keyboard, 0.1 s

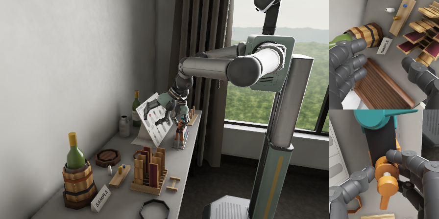R 125 598 1286, -1 100 1, 95 1 -31, 27, tips 0 -20 144, 23 12 144, 0 25 147, -23 14 145. L -47 401 915, -61 79 -3, 78 61 11, 48, tips 0 34 145, 23 -32 147, 0 -32 147, -23 -32 147. Base. Camera 1533, 1 36 93, 100 -3 0

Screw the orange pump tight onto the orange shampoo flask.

R> d1 e12 x15 L> x1
